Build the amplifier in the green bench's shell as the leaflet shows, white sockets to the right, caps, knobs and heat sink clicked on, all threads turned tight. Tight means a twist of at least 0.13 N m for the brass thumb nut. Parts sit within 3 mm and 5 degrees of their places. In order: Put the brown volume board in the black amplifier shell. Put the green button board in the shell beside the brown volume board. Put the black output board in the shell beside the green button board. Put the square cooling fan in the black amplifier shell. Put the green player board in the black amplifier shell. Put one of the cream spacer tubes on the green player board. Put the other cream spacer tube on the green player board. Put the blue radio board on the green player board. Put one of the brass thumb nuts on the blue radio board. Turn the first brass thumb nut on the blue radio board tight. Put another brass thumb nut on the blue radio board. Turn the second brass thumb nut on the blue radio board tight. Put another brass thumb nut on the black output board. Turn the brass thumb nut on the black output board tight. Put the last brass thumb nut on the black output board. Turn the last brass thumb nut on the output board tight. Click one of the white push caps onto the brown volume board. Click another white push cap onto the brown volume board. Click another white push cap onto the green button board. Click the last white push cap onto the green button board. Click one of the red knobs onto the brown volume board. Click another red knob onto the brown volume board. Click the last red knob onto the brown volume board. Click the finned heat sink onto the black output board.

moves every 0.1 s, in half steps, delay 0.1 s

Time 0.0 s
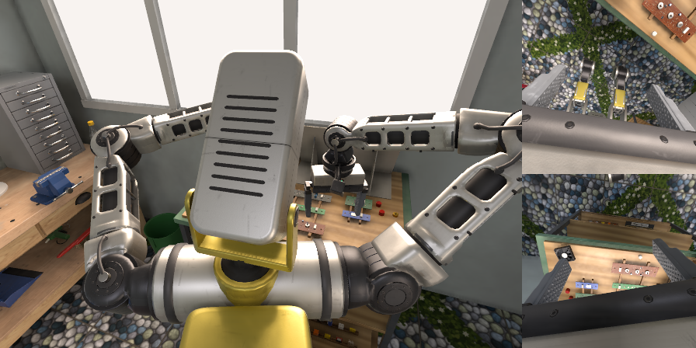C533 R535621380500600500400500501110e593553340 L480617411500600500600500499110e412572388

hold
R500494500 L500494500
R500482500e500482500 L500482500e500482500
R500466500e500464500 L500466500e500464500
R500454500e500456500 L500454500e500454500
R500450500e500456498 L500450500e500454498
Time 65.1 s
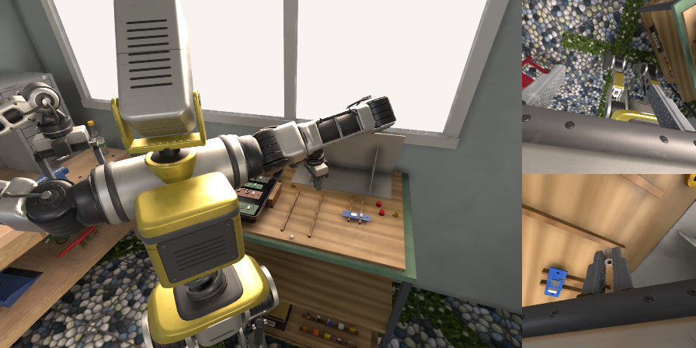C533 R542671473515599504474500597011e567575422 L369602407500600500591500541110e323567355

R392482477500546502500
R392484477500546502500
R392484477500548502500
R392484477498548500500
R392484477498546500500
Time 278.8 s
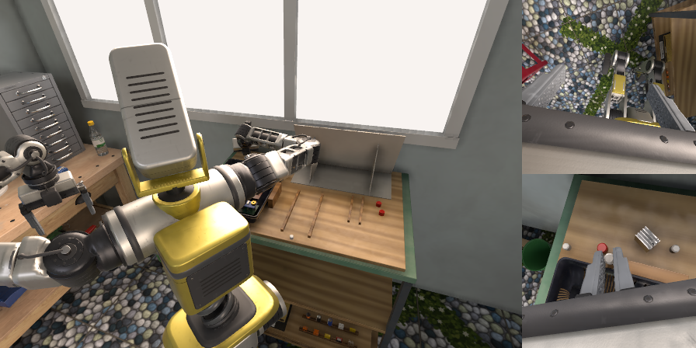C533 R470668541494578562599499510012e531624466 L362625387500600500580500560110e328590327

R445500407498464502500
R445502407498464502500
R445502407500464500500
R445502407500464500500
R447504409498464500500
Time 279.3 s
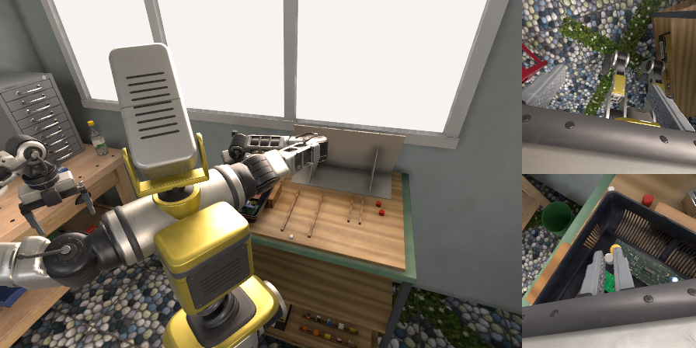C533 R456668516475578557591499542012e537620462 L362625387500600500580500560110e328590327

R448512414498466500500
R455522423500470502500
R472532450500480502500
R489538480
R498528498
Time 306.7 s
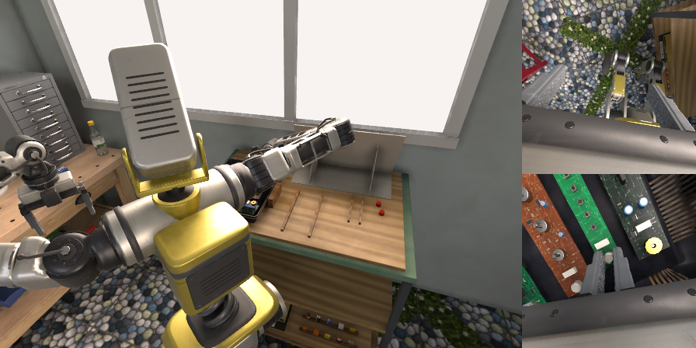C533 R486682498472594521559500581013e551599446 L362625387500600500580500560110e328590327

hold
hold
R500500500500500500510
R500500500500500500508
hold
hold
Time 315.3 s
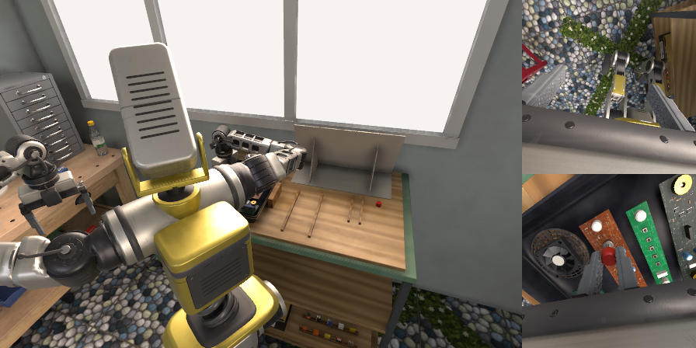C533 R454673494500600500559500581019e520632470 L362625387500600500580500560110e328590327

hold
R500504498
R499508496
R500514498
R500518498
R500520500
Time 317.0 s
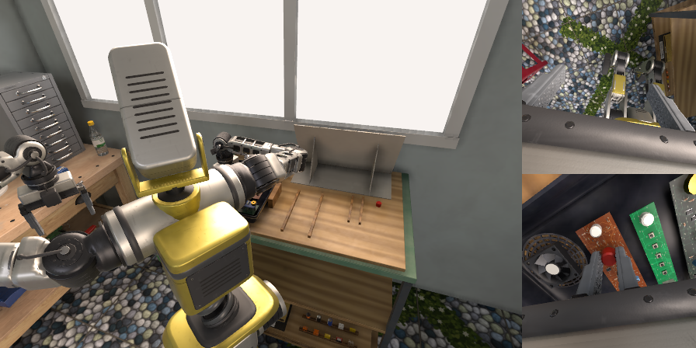C533 R454680494500600500559500581019e521634469 L362625387500600500580500560110e328590327

R500510500
R500502500
R500500500
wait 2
R500500500500500500510
R500500500500500500508
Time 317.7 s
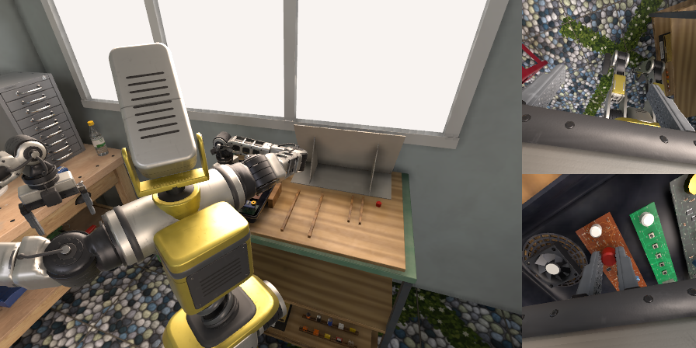C533 R454680494500600500559500581019e520634469 L362625387500600500580500560110e328590327

hold
hold
R500496500
R500476500
R504456499500500500511
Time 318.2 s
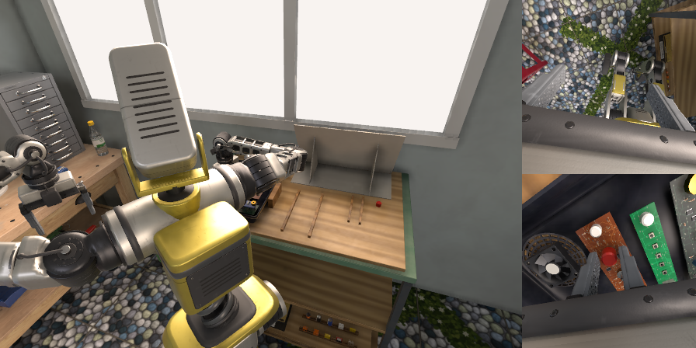C533 R454680494500600500559500581027e520634469 L362625387500600500580500560110e328590327

R527450495500498500500
R555456489
R578474483500496500500
R593492478500494500500
R603502478498494500500
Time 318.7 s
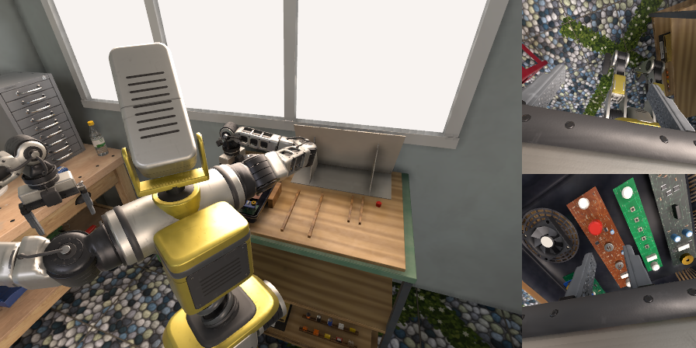C533 R464669492500600500558500582038e530625466 L362625387500600500580500560110e328590327

R605504478498494500500
R606504476e562366426
R608504477500496500500e543374420
R607504478500494502500
R608506477500494500500
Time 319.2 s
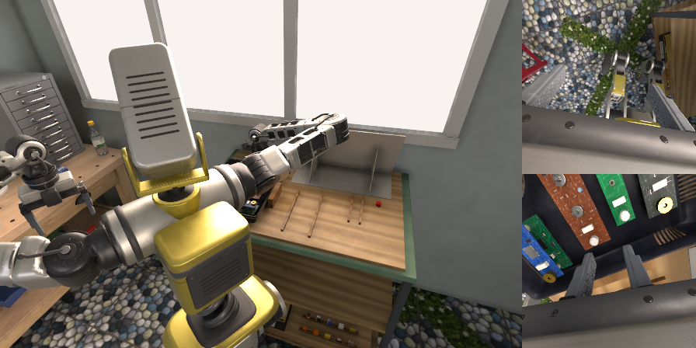C533 R492670486500600500554500584038e549594447 L362625387500600500580500560110e328590327

R607506478500496500500
R607506478500494500500
R607506478500494500500
R608504477500494500500
R607504478500494498500
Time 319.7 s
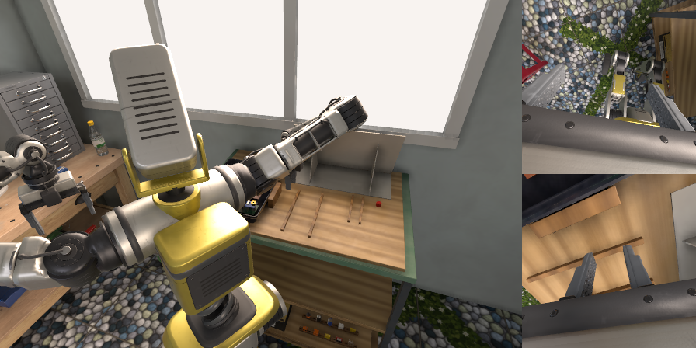C533 R521672479499600500549500587038e552576428 L362625387500600500580500560110e328590327

R605506478500494498500
R605508478498494500500e512504457
R608506477498494500500e513512462
R608506477500494500500e512514466
R606506476500494498500e511518472
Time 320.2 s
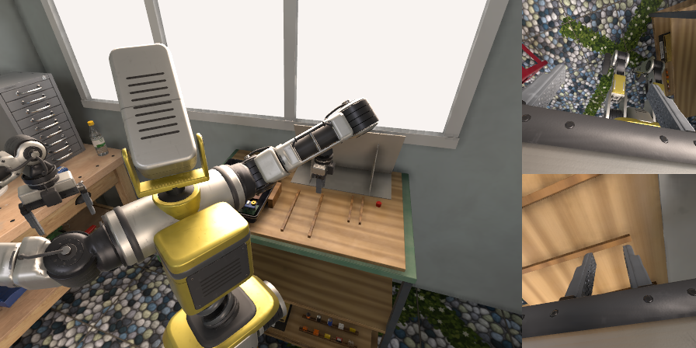C533 R550673473499600500544501590038e554575416 L362625387500600500580500560110e328590327

R605506478500494498500
R605506478500494500500
R608506477500494500500
R608506477498494498500
R603506478
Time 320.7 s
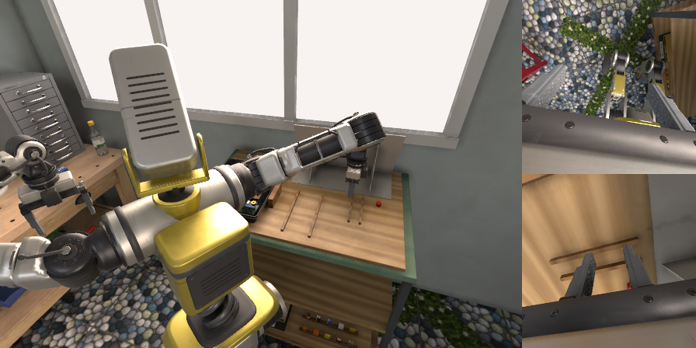C533 R579675467499600500540500592038e558581410 L362625387500600500580500560110e328590327

R595506480500496498500
R576504485500496500500
R555502489500496500500
R527500495
R509500497
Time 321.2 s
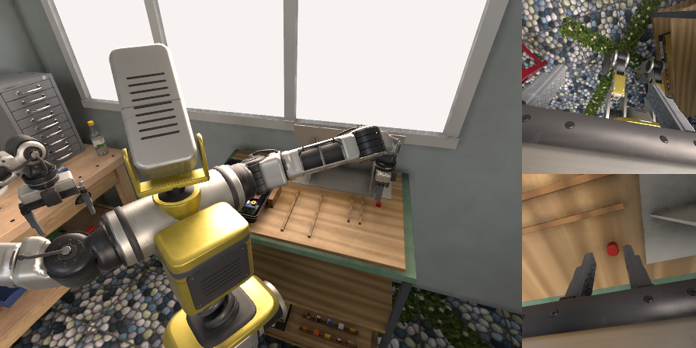C533 R602676462499600500536501593038e561591412 L362625387500600500580500560110e328590327

hold
hold
R502514502
R504528503500500498500
R504536503
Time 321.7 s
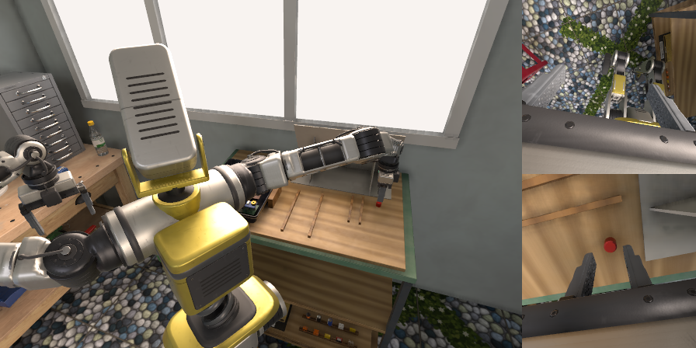C533 R603678462500600500536500593038e561592412 L362625387500600500580500560110e328590327

R502536502
R500532502
R500526502
R500516500
hold
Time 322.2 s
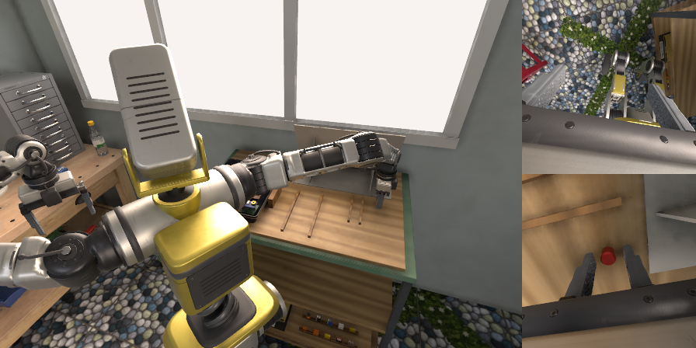C533 R603687462500600500536500593038e561597415 L362625387500600500580500560110e328590327

hold
hold
R500498500500500500462
hold
R500500500
hold
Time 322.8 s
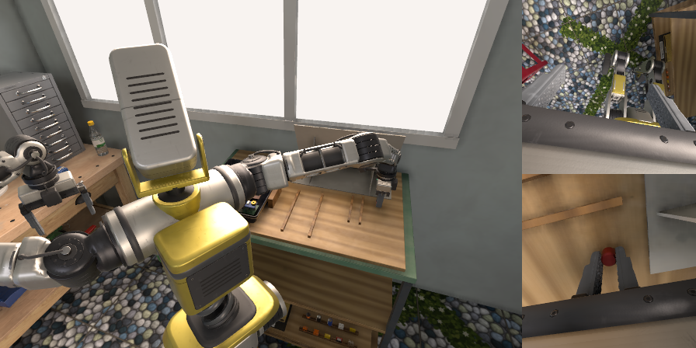C533 R604686462500600500536500593019e561597415 L362625387500600500580500560110e328590327

R500488500
R500466500
R486452501
R458450509e494458477
R430460514
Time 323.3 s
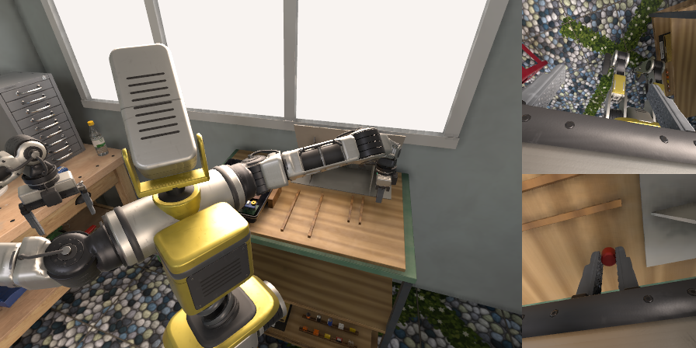C533 R601679463501600500536500593019e561593413 L362625387500600500580500560110e328590327

R412472517
R403482521
R397488520
R395490520
R395490522
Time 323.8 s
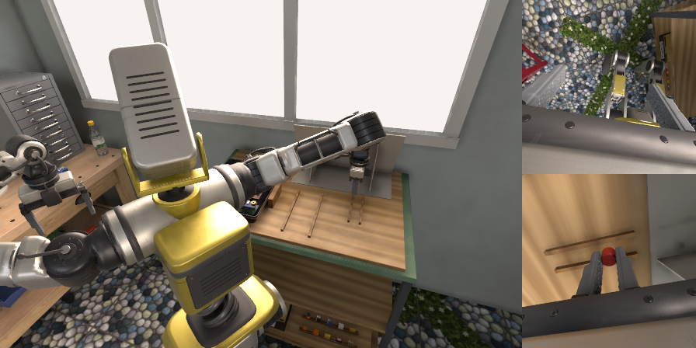C533 R576673468501600500536500593019e557580410 L362625387500600500580500560110e328590327

R395490522e489478514
R395490522
R395490522
R395490522
R395490522
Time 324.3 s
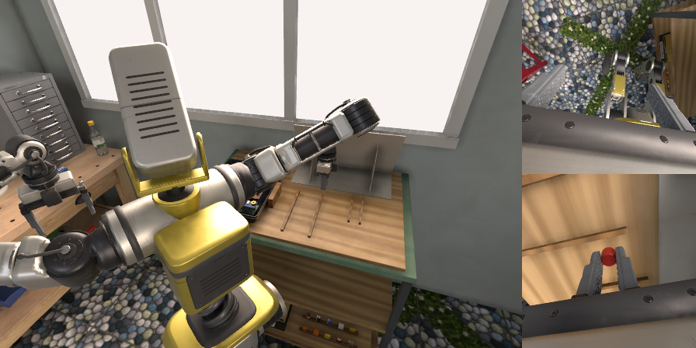C533 R548670474501600500536500593019e554573415 L362625387500600500580500560110e328590327

R395490520
R395490520
R395490522
R395490522e497528552
R397488522
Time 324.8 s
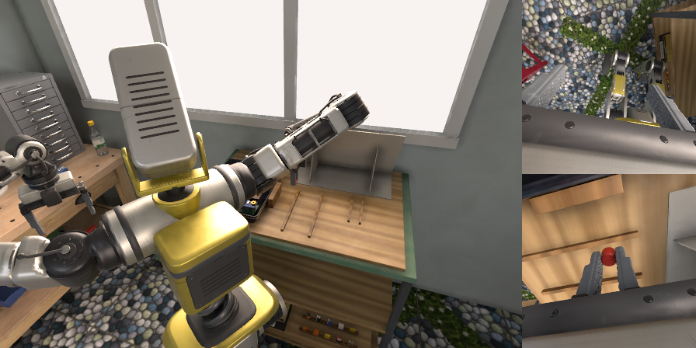C533 R519667480501600500536500593019e551573427 L362625387500600500580500560110e328590327

R397488520
R395490520
R395492522
R398490523
R401490521
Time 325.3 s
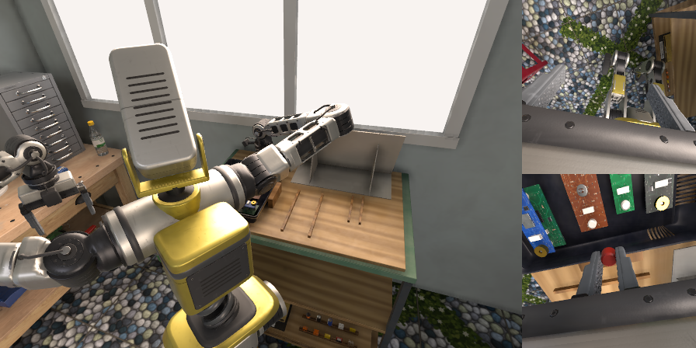C533 R491664485501600500536500593019e549587445 L362625387500600500580500560110e328590327

R405494520500502502500e450656574
R409502518e427640566
R416518517e421608553
R429538512
R460548507
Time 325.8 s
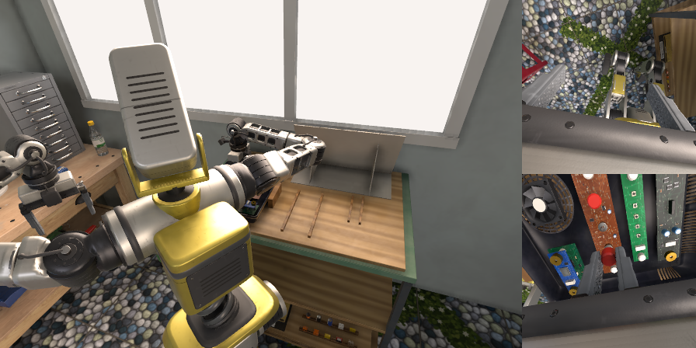C533 R467666490500600499537501593019e534623463 L362625387500600500580500560110e328590327

R487544502502498500500
R500526500
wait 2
R500500498
hold
R499504496
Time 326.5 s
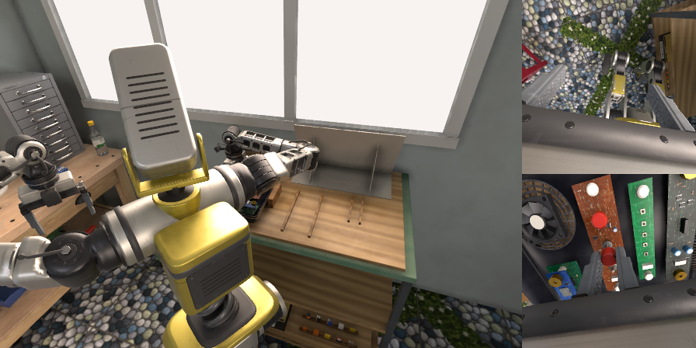C533 R464673491500600500536500593019e530629465 L362625387500600500580500560110e328590327

R499510496
R499516496
R500518498
R500520500
R500518502
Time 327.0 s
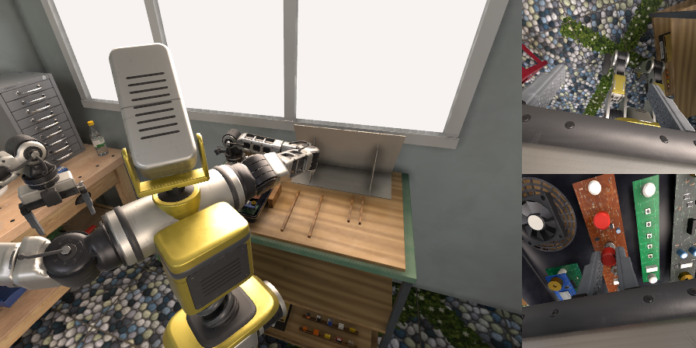C533 R464676490500600500536500593019e530630464 L362625387500600500580500560110e328590327

R500512500
hold
hold
R500500500
R500506500
R500514500
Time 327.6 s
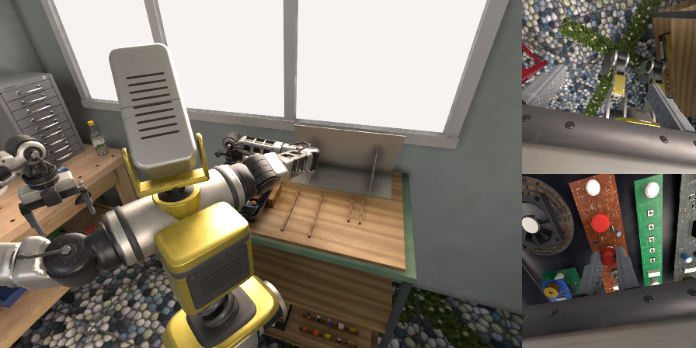C533 R464679490500600500536500593019e530630464 L362625387500600500580500560110e328590327

R500518500
R500518500
R500520500
R500518500
R500510500
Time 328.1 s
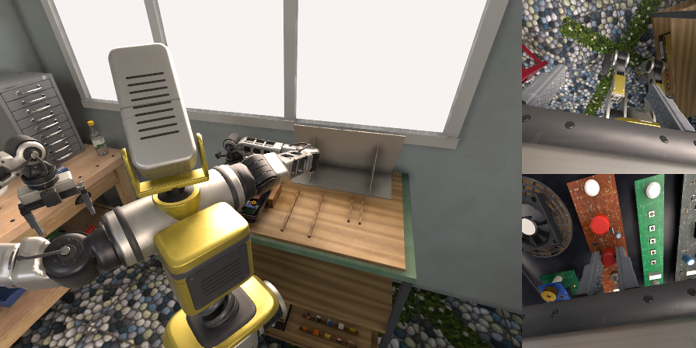C533 R464680490500600500536500593019e530631464 L362625387500600500580500560110e328590327

R500502500
R500500500
hold
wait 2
R500500500500500500510
R500500500500500500508
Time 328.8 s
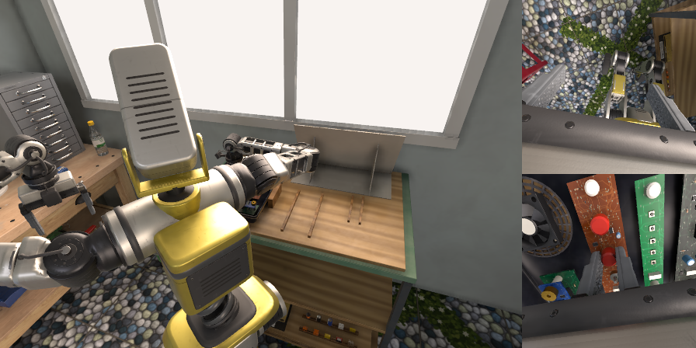C533 R464680490500600500536500593019e530631464 L362625387500600500580500560110e328590327

hold
hold
R500488500
R500466500
R500452512500506502503
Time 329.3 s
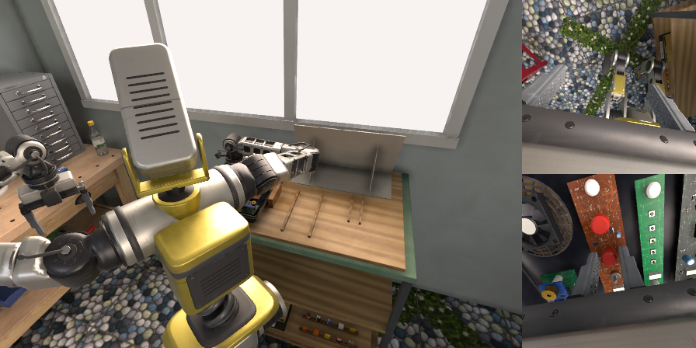C533 R464679490500600500536500593027e530631464 L362625387500600500580500560110e328590327

R502448533500518502500
R504458560501530504500
R504476582503540507500
R503490596505548507500
R504496602507552505500
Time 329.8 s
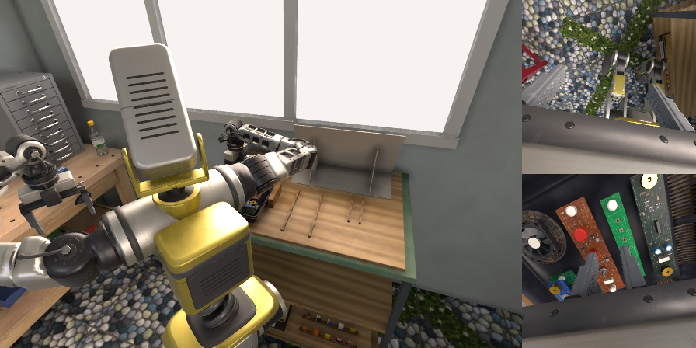C533 R464668502497600501554501584030e527629467 L362625387500600500580500560110e328590327

R506500605507552505500
R505502607507552505500
R505502607509552504500
R503502606509554504500
R504510602510552502500
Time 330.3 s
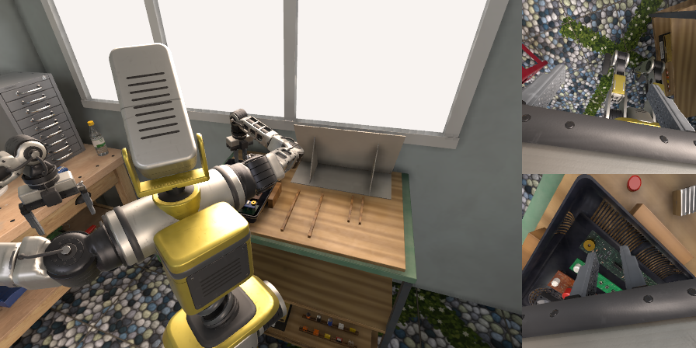C533 R466668530494599509587501549030e515631473 L362625387500600500580500560110e328590327

R505520596510548502500
R503530572510536500500
R502540535
R500534510
R502518502502500500500
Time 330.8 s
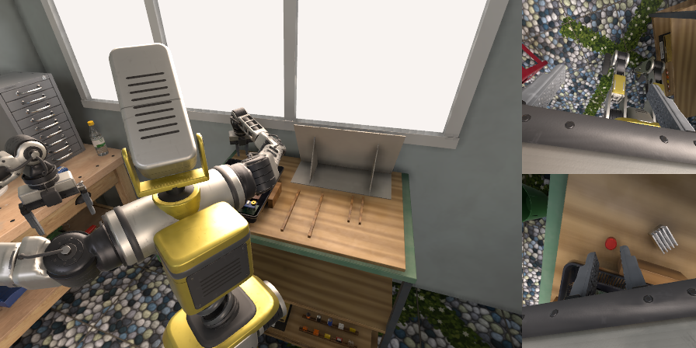C533 R466674550497599516599500515030e500629477 L362625387500600500580500560110e328590327

hold
R500500500
hold
hold
R500514502
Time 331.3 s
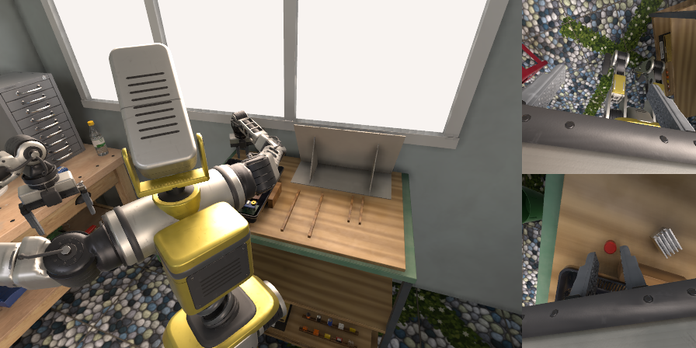C533 R467676550497598517599500515030e501630477 L362625387500600500580500560110e328590327

R501528504500500498500
R501536504
R502536502
R500532500
R500526500
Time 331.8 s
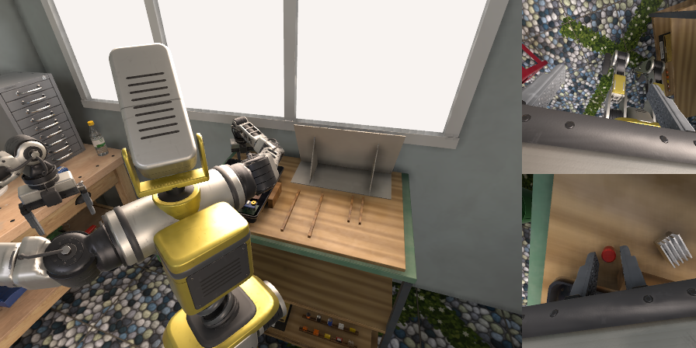C533 R467684551498599517599499515030e499632477 L362625387500600500580500560110e328590327

R500514500
hold
hold
R500500500
R500500500500500500470
hold
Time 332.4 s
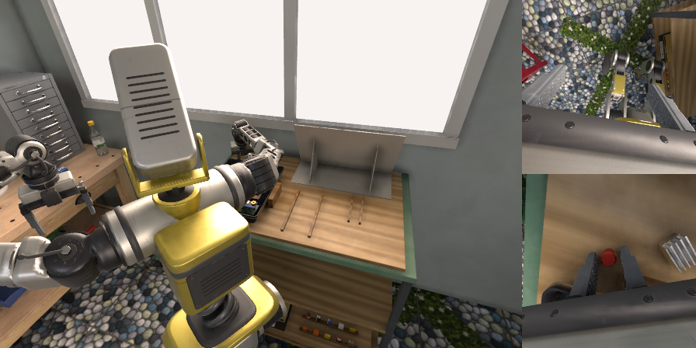C533 R467687551498598517599499515030e499633476 L362625387500600500580500560110e328590327

hold
hold
R500496500
R500476500
R500454500
R498436498
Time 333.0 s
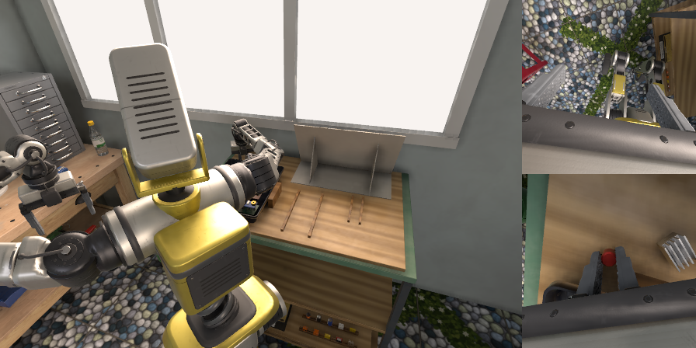C533 R467685551498598517599499515019e499633476 L362625388500600500580500560110e328590327

R496428489
R486438463
R477456433
R482476409498492502500e555522477
R492488397498484502500
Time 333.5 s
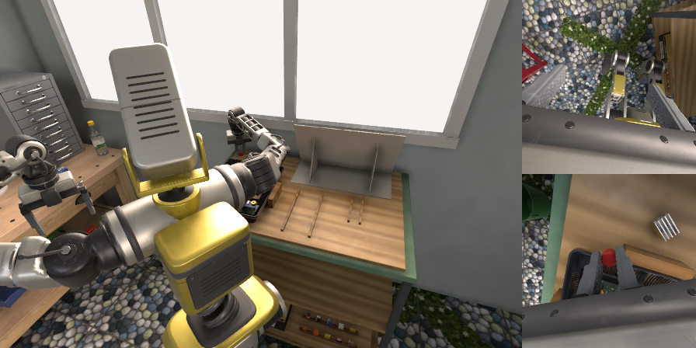C533 R464669543498598518599499515019e506630476 L362625387500600500580500560110e328590327

R505492391498478500500
R516490389498472500500
R524488390496468501500
R527488393496468501500
R527490393498468500500
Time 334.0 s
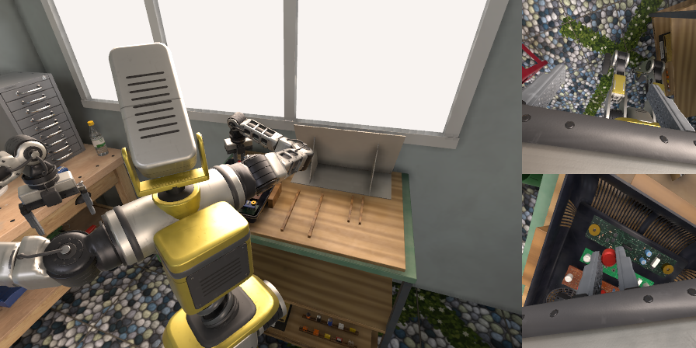C533 R466665515494598517593500536019e527630467 L362625387500600500580500560110e328590327

R527494395498466500500
R525512403498468500500
R521532418498474502500
R511544451498486502500
R503546484
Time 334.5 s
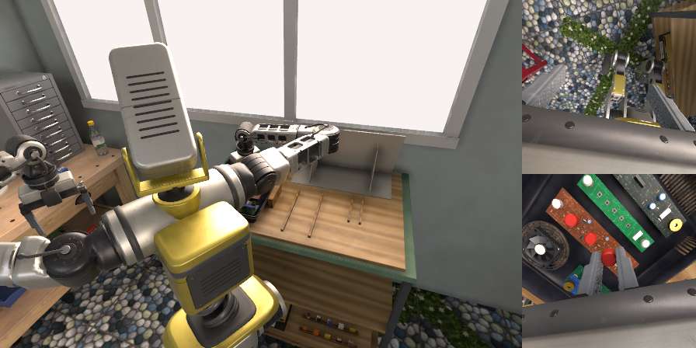C533 R473667489490598514579499561019e545606455 L362625387500600500580500560110e328590327

R500530500
hold
R500500500
hold
hold
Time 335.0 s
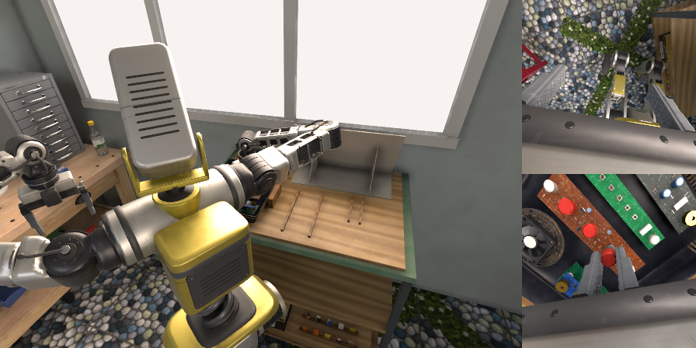C533 R473673487489599513578500562019e545605455 L362625387500600500580500560110e328590327

R500504500
R502508500
R502514500
R500520500
R500522500
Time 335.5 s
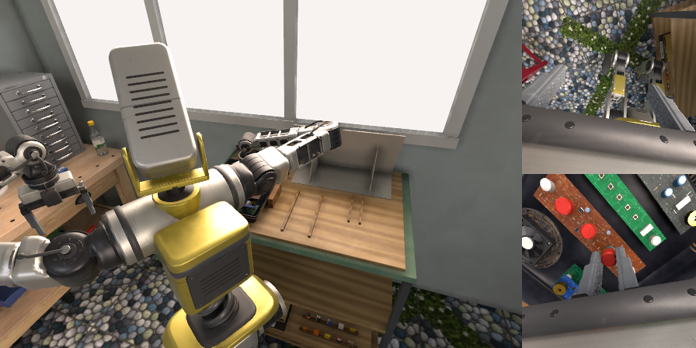C533 R473675487489599513578500562019e545605455 L362625387500600500580500560110e328590327

R500520500
R500512500
hold
hold
hold
R500508500
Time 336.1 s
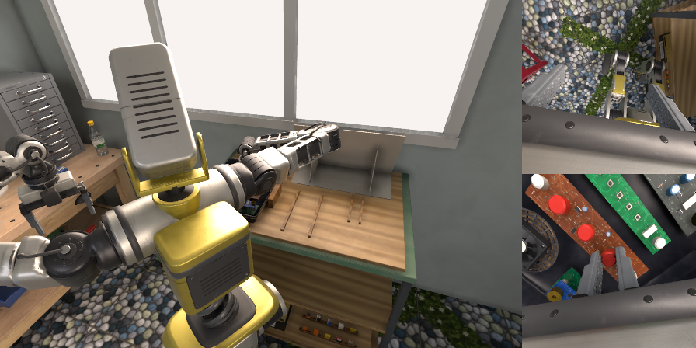C533 R473679487489599513578500562019e545607455 L362625387500600500580500560110e328590327

R500516500
R500518500
R500520498
R500522498
R500518498
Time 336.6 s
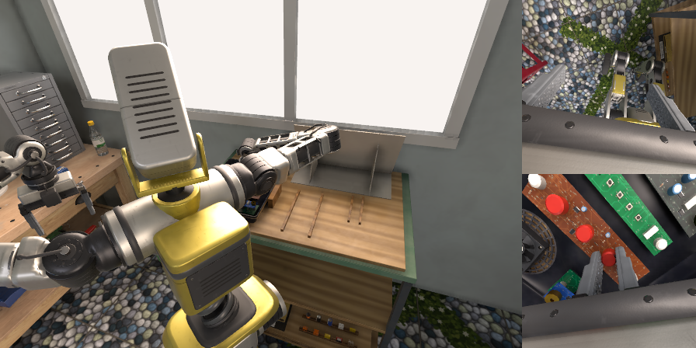C533 R473680487489598514578499562019e545608456 L362625387500600500580500560110e328590327

R500510500
R500502498
hold
hold
R500500500
hold
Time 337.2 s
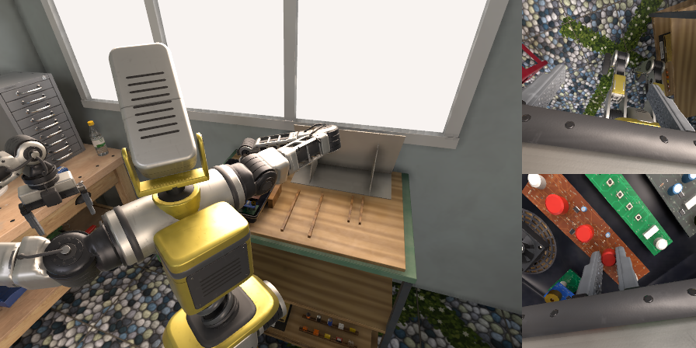C533 R473680487489598514578500562019e545608456 L362625387500600500580500560110e328590327

R500500500498498500510
R500502500500500500508
R500500500500500500500
hold
R500496500
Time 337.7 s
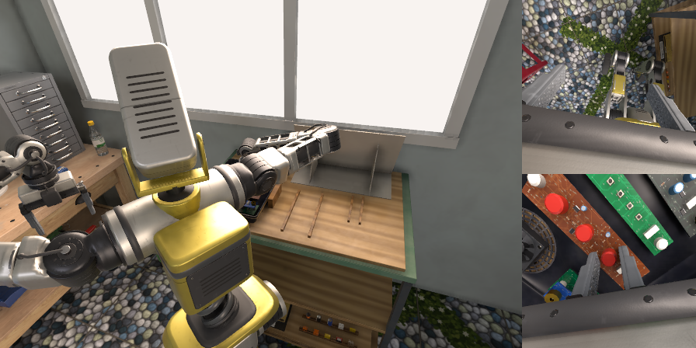C533 R473680487489599513578500563027e545608456 L362625387500600500580500560110e328590327

R500478500
R499456504500500500515
R505448527500502500500
R511452553
R515468578500504500500
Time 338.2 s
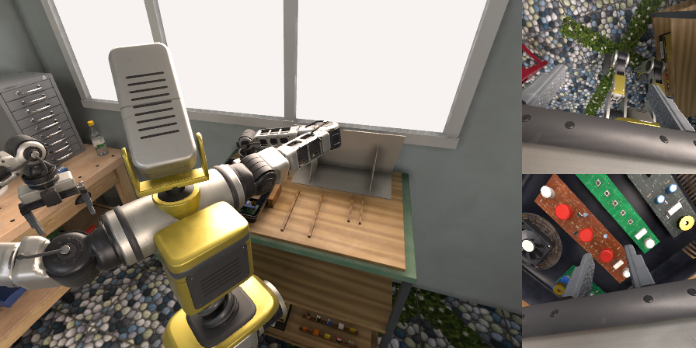C533 R474671491490599513579500562042e545605455 L362625387500600500580500560110e328590327

R518486595500504500500
R520496603500504500500
R522500605502506500500
R523502608502506498500
R525502608502506498500
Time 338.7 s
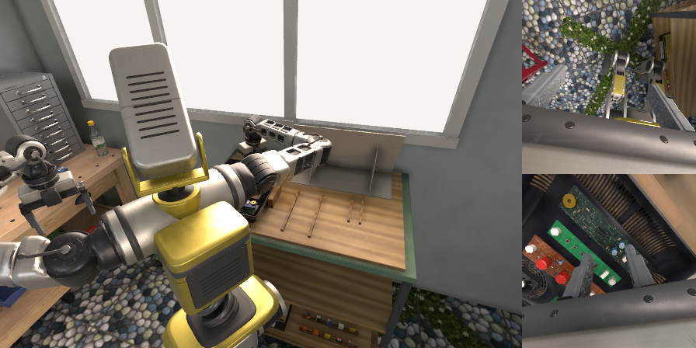C533 R479668517489599513581501558042e539621460 L362625387500600500580500560110e328590327

R525502608502506498500
R528502607502506498500
R531508601502508498500
R531518589502508498500
R518532558
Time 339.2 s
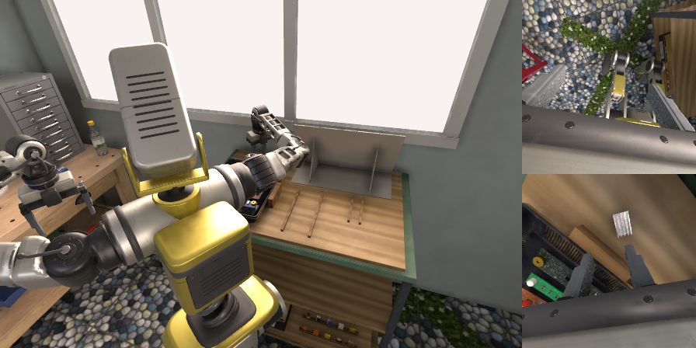C533 R487669544490599514584501554042e521629470 L362625387500600500580500560110e328590327

R505538527502502498500
R500526510
R501510504
hold
hold
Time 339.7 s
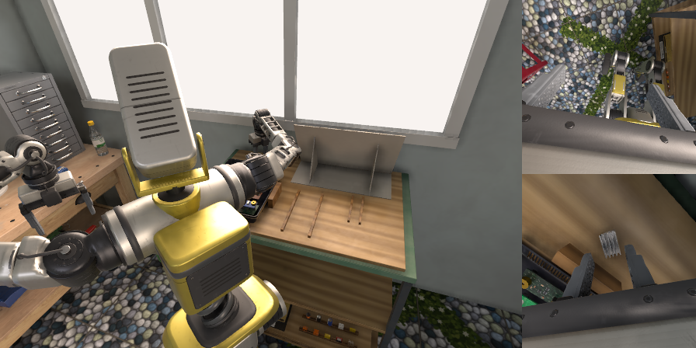C533 R488675550491599514585500552042e514629473 L362625387500600500580500560110e328590327

R501514504500496500500
R501528506502494500500
R499536508502494500500
R499536508500496500500
R497534508
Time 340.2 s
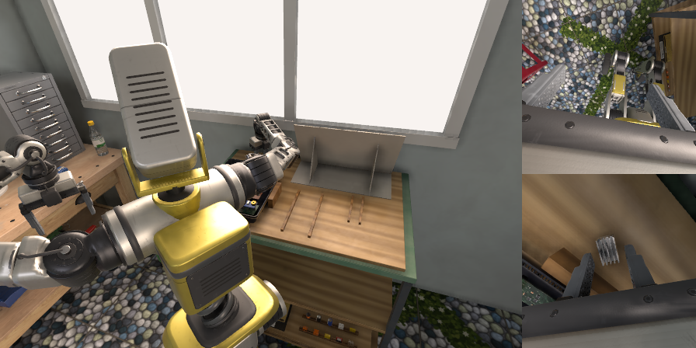C533 R488681551490598515583500556042e513631473 L362625387500600500580500560110e328590327

R497526506
R497514504
hold
R500500500
hold
R500500500500500500460
